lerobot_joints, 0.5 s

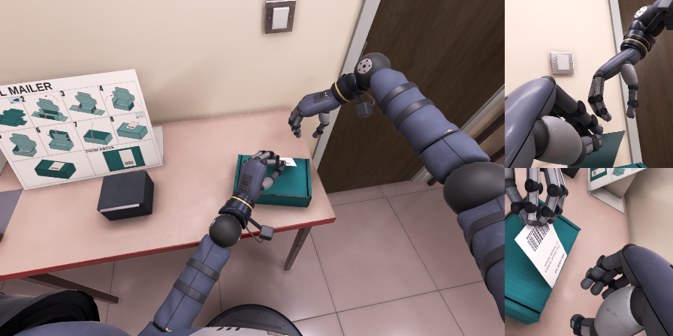R joints 64 18 -56 56 89 -78 -64, 624 -71 156, 0 0 -100, -2 100 0, 32, tips 15 23 125, 21 70 125, 4 71 125, -13 71 121, -28 73 109. L joints -12 -3 -20 103 151 -8 -130, 510 -5 144, 72 -57 -39, -57 -16 -81, 0, tips 15 -38 125, 22 -49 125, 4 -51 125, -13 -56 121, -28 -49 109. Torso joints 811. Base. Head 9 54. Camera 123 11 662, 57 9 -81, 15 -99 0
{"right_j1.pos": 64.3, "right_j2.pos": 18.2, "right_j3.pos": -56.4, "right_j4.pos": 56.4, "right_j5.pos": 89.0, "right_j6.pos": -77.8, "right_j7.pos": -63.9, "right_grip.pos": 34, "right_thumb_x.pos": 15.1, "right_thumb_y.pos": 23.2, "right_thumb_z.pos": 124.5, "right_index_x.pos": 21.0, "right_index_y.pos": 70.1, "right_index_z.pos": 125.2, "right_middle_x.pos": 4.4, "right_middle_y.pos": 70.8, "right_middle_z.pos": 125.0, "right_ring_x.pos": -12.7, "right_ring_y.pos": 71.2, "right_ring_z.pos": 121.4, "right_little_x.pos": -27.5, "right_little_y.pos": 73.1, "right_little_z.pos": 109.1, "left_j1.pos": -11.7, "left_j2.pos": -2.9, "left_j3.pos": -19.5, "left_j4.pos": 102.9, "left_j5.pos": 150.9, "left_j6.pos": -7.7, "left_j7.pos": -130.5, "left_grip.pos": 0, "left_thumb_x.pos": 15.2, "left_thumb_y.pos": -38.3, "left_thumb_z.pos": 124.5, "left_index_x.pos": 21.8, "left_index_y.pos": -49.5, "left_index_z.pos": 125.3, "left_middle_x.pos": 4.4, "left_middle_y.pos": -50.8, "left_middle_z.pos": 124.5, "left_ring_x.pos": -12.6, "left_ring_y.pos": -56.2, "left_ring_z.pos": 121.0, "left_little_x.pos": -27.6, "left_little_y.pos": -49.4, "left_little_z.pos": 109.1, "t1.pos": 811.0, "forward.pos": 0.0, "left.pos": 0.0, "turn_left.pos": 0.0, "pan.pos": 8.6, "tilt.pos": 54.4}

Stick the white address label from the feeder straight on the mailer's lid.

{"right_j1.pos": 58.4, "right_j2.pos": 19.1, "right_j3.pos": -58.9, "right_j4.pos": 68.4, "right_j5.pos": 83.2, "right_j6.pos": -70.1, "right_j7.pos": -44.7, "right_grip.pos": 33, "right_thumb_x.pos": 15.2, "right_thumb_y.pos": 23.6, "right_thumb_z.pos": 123.8, "right_index_x.pos": 21.0, "right_index_y.pos": 70.2, "right_index_z.pos": 124.9, "right_middle_x.pos": 4.4, "right_middle_y.pos": 70.9, "right_middle_z.pos": 125.0, "right_ring_x.pos": -12.7, "right_ring_y.pos": 71.5, "right_ring_z.pos": 121.4, "right_little_x.pos": -27.5, "right_little_y.pos": 72.9, "right_little_z.pos": 109.1, "left_j1.pos": -15.2, "left_j2.pos": -3.4, "left_j3.pos": -19.0, "left_j4.pos": 97.9, "left_j5.pos": 161.3, "left_j6.pos": -16.1, "left_j7.pos": -142.8, "left_grip.pos": 0, "left_thumb_x.pos": 16.8, "left_thumb_y.pos": -45.4, "left_thumb_z.pos": 122.5, "left_index_x.pos": 21.0, "left_index_y.pos": -44.5, "left_index_z.pos": 123.4, "left_middle_x.pos": 4.6, "left_middle_y.pos": -48.3, "left_middle_z.pos": 123.3, "left_ring_x.pos": -12.6, "left_ring_y.pos": -55.6, "left_ring_z.pos": 121.0, "left_little_x.pos": -27.9, "left_little_y.pos": -49.9, "left_little_z.pos": 109.1, "t1.pos": 810.6, "forward.pos": -0.1, "left.pos": 0.0, "turn_left.pos": 0.0, "pan.pos": 8.5, "tilt.pos": 54.4}
